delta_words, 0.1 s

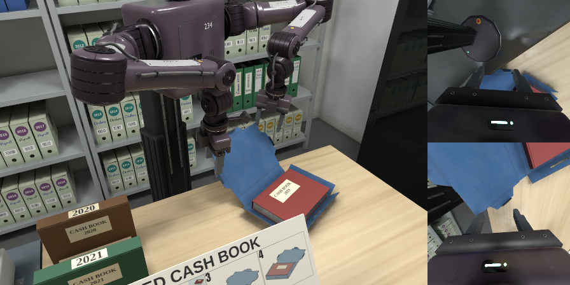R -19 544 741, -7 99 10, 38 12 -92, 64. L 171 545 948, -11 99 7, 94 13 -31, 65. Base. Camera 693, -2 54 84, 100 3 0

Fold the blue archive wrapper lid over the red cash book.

R left 25 down 48 away 35 tipaway 4 cw 2 open 1 L left 37 down 49 away 23 tipnear 1 ccw 2 tipleft 3 open 1 B500500500
